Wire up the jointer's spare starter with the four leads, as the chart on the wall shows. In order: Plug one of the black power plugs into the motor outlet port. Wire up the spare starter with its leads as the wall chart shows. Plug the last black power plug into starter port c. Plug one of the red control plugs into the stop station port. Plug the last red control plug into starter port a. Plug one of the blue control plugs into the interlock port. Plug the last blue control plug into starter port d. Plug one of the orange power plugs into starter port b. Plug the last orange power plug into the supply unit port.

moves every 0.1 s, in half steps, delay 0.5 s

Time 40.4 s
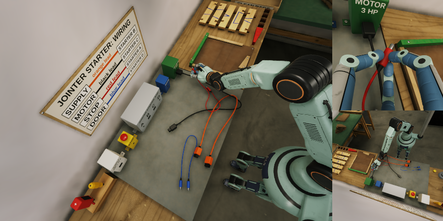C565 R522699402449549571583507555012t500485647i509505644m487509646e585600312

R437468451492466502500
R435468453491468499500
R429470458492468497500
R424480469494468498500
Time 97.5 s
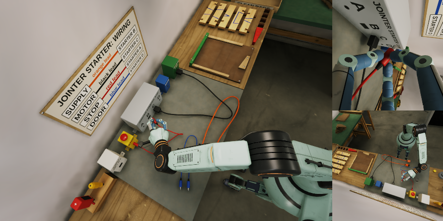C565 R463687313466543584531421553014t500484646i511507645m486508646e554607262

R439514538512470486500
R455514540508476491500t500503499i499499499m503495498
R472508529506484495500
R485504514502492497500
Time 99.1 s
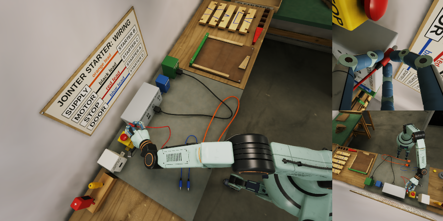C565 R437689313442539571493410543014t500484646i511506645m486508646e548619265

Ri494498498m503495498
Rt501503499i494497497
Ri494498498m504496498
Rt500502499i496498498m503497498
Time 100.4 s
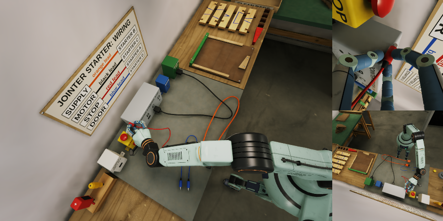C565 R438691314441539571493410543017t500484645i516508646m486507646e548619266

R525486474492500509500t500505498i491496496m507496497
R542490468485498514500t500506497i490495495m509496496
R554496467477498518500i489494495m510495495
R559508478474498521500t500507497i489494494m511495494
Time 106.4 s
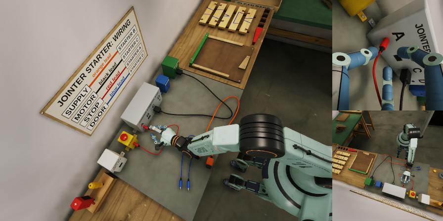C565 R461710313421537548528452583037t500473646i523514646m477513647e554611275

R526476469503466492500t500501500i498499500m501499500
R527480465502464490500t500510496i488493494m513492493
R527484465502462490500t500497502i503502502m497502502
R527488465504462491500m496503502
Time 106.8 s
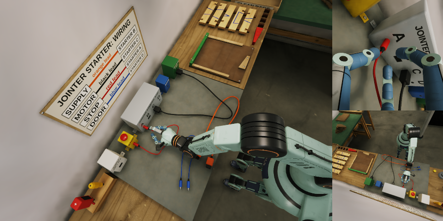C565 R462708311418538544522450584029t500478646i520512646m481511647e556607276

R528494463504462491500
R527498461502462490500
R527500461502464490500m498501501
R526500462504464491500
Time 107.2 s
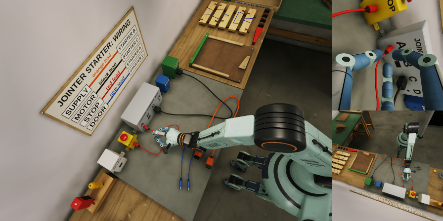C565 R467703303413543523497448585011t500485644i512507643m489506643e564599279

R527500461504462491500
R527498461502462490500
R527498461502462490500
R525500461502464490500
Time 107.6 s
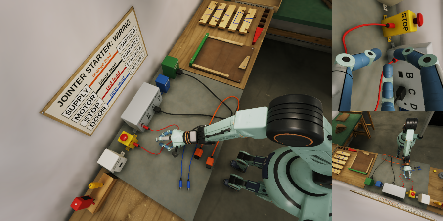C565 R473702294413549500470447579024t500479647i517510646m483510646e569595281

R525500461502462490500
R525500461504462491500
R525500461503464492500
R526502459502462490500
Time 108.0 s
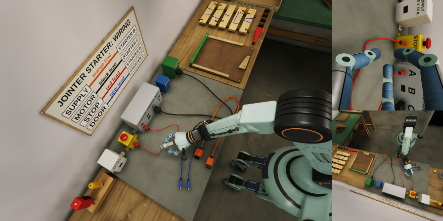C565 R480702285419555478446448566025t500479647i517510646m482510647e572592283

R526506459502462490500
R525512461502462490500
R523518463504464491500
R522522464504464491500
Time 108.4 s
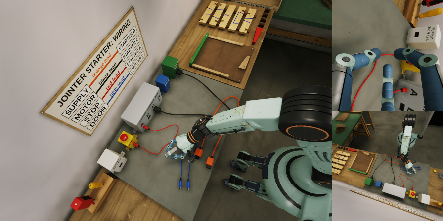C565 R486702276432561460427450547025t500479647i517510646m482510647e573591283

R519526465502462490500
R517530468502462490500
R516532470504464491500
R517530473503468492500
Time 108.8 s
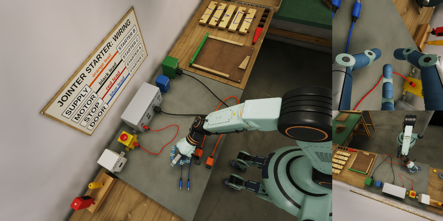C565 R492704267450567445414456524025t500479647i517510646m482510647e571593283

R513524477502474494500
R506514487501484496500
R503506495
R501502498501498498500
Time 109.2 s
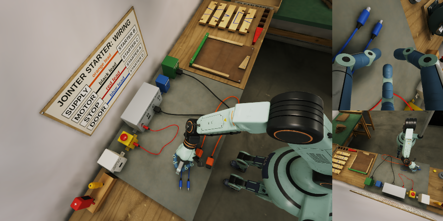C565 R497710260472571436408462498025t500479647i517510646m482510647e565598282

hold
hold
R495510489499496502500
R490520479499492502500
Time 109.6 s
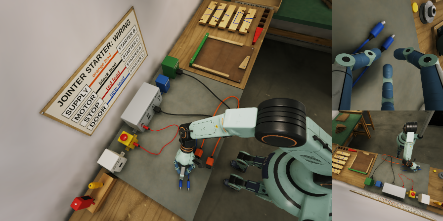C565 R499715256486573433408466482025t500479647i517510646m482510647e562602281

R484528467500488500500
R483534461500484500500
R488532468
R494524481500496500500
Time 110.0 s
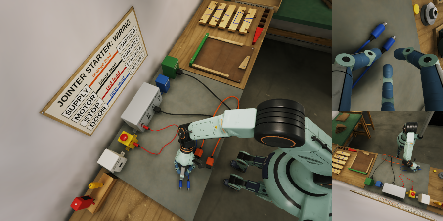C565 R500715256486573433408466481025t500479647i517510646m482510647e561603281

R498520489
R498516492
R499510494
hold
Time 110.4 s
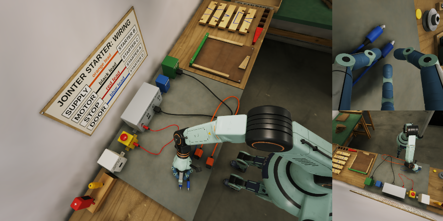C565 R497722248493573432410466472025t500479647i517510646m482510647e555609278

Rt500503501i497498500m504497500
hold
R499508497t500503501i496498500m504497500
Rt500499500i499499499m502498499
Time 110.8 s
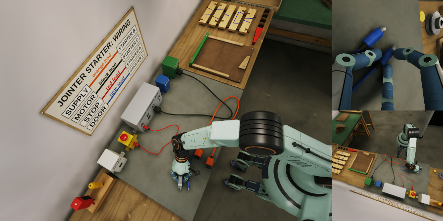C565 R496725246494573432410466472024t500481646i517510646m483510647e554611277

Rt500502499i496497498m505495497
Ri497498498
Rt500503499i496498498m505494497
Ri498499499
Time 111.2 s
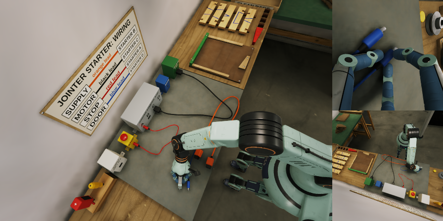C565 R496725246494573432410466472018t500485646i515509646m485509647e554611277

hold
hold
hold
hold
